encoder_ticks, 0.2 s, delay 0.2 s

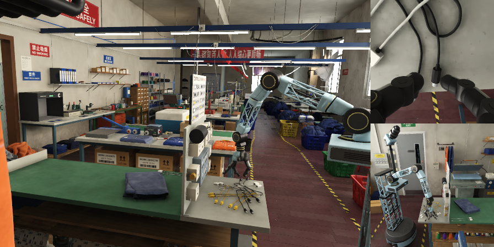R joints 1 62 -12 95 14 29 -28, 712 -140 58, -9 -6 -99, 99 12 -9, 22, tips 0 -24 176, 30 120 161, 0 21 178, -30 122 159. Torso joints 711. Base. Camera 139 1655 702, 50 -85 -15, -86 -51 3
2064,2752,1908,3124,2210,2382,1734,22,0,-24,176,30,120,161,0,21,178,-30,122,159,711,0,0,2048

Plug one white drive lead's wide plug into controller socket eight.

2047,2748,1921,3130,2159,2360,1672,27,0,-27,176,30,125,156,0,24,178,-30,125,157,711,0,0,2048
